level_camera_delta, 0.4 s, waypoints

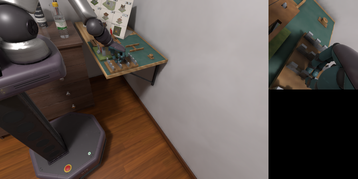R -59 459 668, 4 100 -8, 88 0 48, 5, tips 15 36 125, 24 55 125, 7 57 125, -10 41 66, -21 39 60. Base. Camera 1293, 6 73 68, 100 -9 0

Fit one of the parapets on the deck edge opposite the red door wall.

R500508500500500500495t501507499i499495499m499496499r500500500l500501499 B500500500
